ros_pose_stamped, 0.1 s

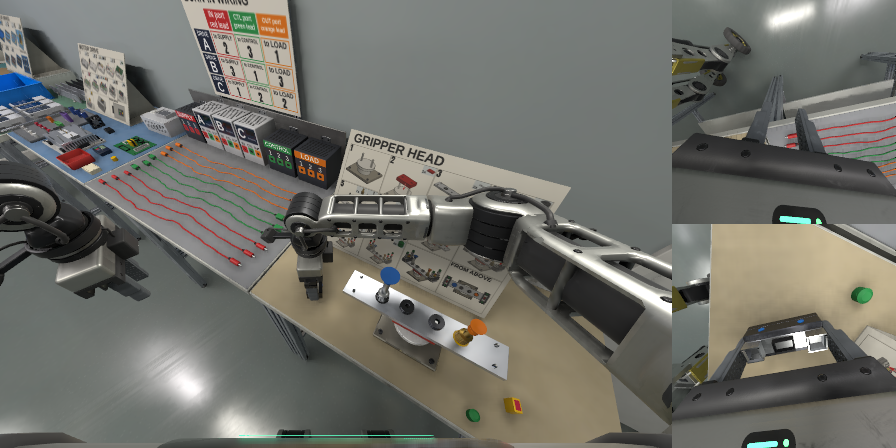R 380 51 875, 0 0 -100, 100 4 0, 96. L 301 350 990, 0 0 -100, 84 54 0, 34. Base. Head 0 49. Camera 118 0 1360, 66 0 -75, 0 -100 0
right_pose: {position: {x: 0.3805, y: 0.0513, z: 0.8755}, orientation: {x: 0.693, y: 0.721, z: -0.002, w: 0.000}}
right_gripper: {position: 0.0956}
left_pose: {position: {x: 0.3011, y: 0.3502, z: 0.9900}, orientation: {x: 0.478, y: 0.878, z: 0.000, w: 0.003}}
left_gripper: {position: 0.0341}
base: {forward: 0.0000, left: 0.0000, turn_left: 0.000}
head: {pan: 0.000, tilt: 0.851}

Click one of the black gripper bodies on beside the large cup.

right_pose: {position: {x: 0.3805, y: 0.0493, z: 0.8905}, orientation: {x: 0.696, y: 0.718, z: -0.002, w: 0.000}}
right_gripper: {position: 0.0855}
head: {pan: 0.000, tilt: 0.850}
